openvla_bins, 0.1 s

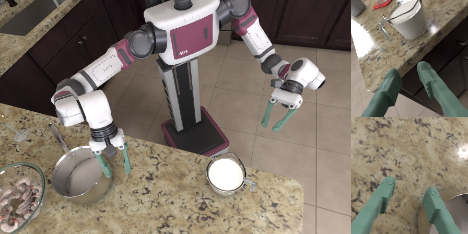R -170 154 649, 16 88 45, -98 21 -7, 40. L 316 27 729, -50 87 1, -63 -38 68, 24. Camera 739, -13 -57 -81

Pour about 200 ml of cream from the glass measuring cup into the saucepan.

119 127 131 131 134 141 103 122 143 121 128 113 124 62
